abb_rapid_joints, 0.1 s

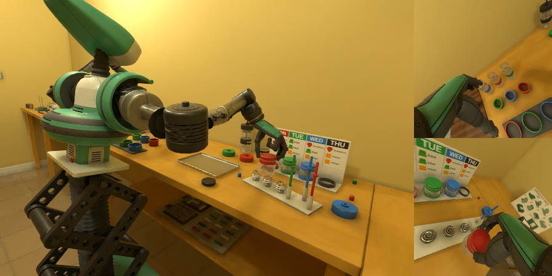R joints 114 106 -99 120 -126 87 -108, 387 -540 163, 0 -1 -100, 51 -86 1, 52, tips 13 13 124, 23 79 125, 6 80 125, -10 42 56, -22 42 51. L joints -5 82 57 123 90 -99 26, 378 382 341, 0 0 -100, -100 0 0, 96, tips 15 12 123, 21 -106 124, 4 -106 125, -13 -107 122, -28 -104 102. Torso joints 234. Base. Camera -322 -833 408, 75 62 -25, 64 -76 5
T_ROB_R: MoveAbsJ [113.7,106.2,-98.6,120.5,-126.2,87.0,-107.8], vmax, fine, tool0;
T_ROB_R: g_MoveTo 51.7;
T_ROB_R: Set_thumb [13.3,12.7,124.3];
T_ROB_R: Set_index [23.5,78.8,125.4];
T_ROB_R: Set_middle [5.5,79.9,124.9];
T_ROB_R: Set_ring [-10.1,42.4,56.1];
T_ROB_R: Set_little [-21.9,41.8,50.9];
T_ROB_L: MoveAbsJ [-4.9,82.1,57.4,122.7,89.6,-98.9,26.3], vmax, fine, tool0;
T_ROB_L: g_MoveTo 96.0;
T_ROB_L: Set_thumb [15.0,12.0,123.1];
T_ROB_L: Set_index [21.1,-105.7,124.2];
T_ROB_L: Set_middle [4.0,-106.2,125.3];
T_ROB_L: Set_ring [-12.5,-106.9,121.5];
T_ROB_L: Set_little [-28.2,-104.4,102.2];
Set_torso [233.6];
Set_base [0.0,0.0,0.0];

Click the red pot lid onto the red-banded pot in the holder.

T_ROB_R: MoveAbsJ [112.5,96.2,-99.2,115.7,-125.2,87.9,-102.5], vmax, fine, tool0;
T_ROB_R: g_MoveTo 36.6;
T_ROB_R: Set_thumb [16.8,48.7,115.5];
T_ROB_R: Set_index [21.8,60.8,122.3];
T_ROB_R: Set_middle [5.5,63.6,120.9];
T_ROB_R: Set_ring [-10.2,42.6,56.0];
T_ROB_R: Set_little [-21.1,41.0,51.3];
T_ROB_L: MoveAbsJ [-5.0,82.1,57.4,122.7,89.6,-98.8,26.2], vmax, fine, tool0;
